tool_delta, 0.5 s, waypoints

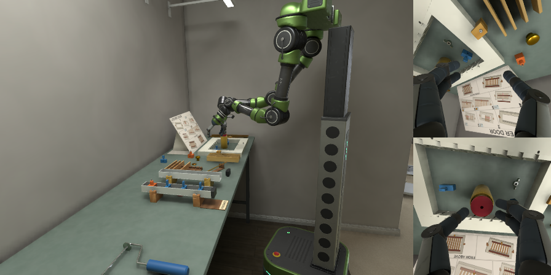R 115 377 1804, 0 100 0, -8 0 -100, 46, tips 0 -32 145, 12 32 147, -12 31 146. L 42 351 1600, -20 91 37, -88 0 -48, 77, tips 0 48 145, 12 -47 147, -12 -47 146. Base. Camera 507, -1 23 97, 100 4 0

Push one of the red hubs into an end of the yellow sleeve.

R500500500500500500477t500513499i500487500m500487499 L500500500500500500501t500500500i500500500m500500500 B500500500
